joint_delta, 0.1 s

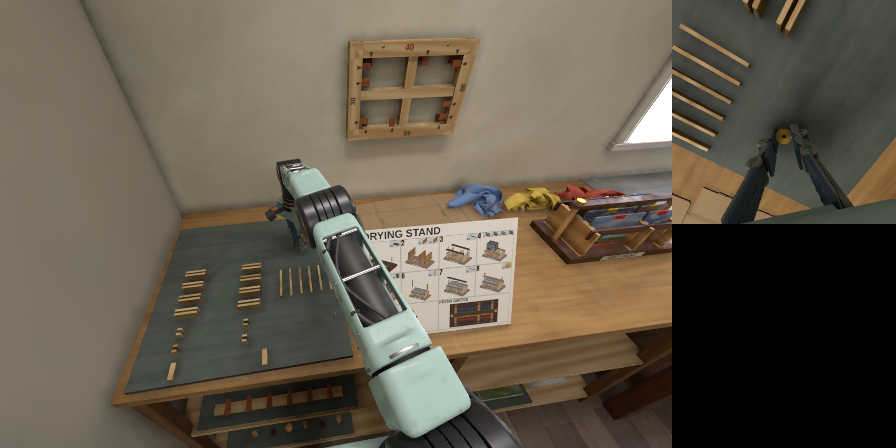R joints -14 77 -7 36 7 67 54, 708 146 39, 0 0 -100, 70 72 0, 22. Torso joints 453. Base. Camera 3 123 747, 74 -11 -67, -15 -99 0

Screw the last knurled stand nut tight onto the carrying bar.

R507442502551495504469492 B500500500
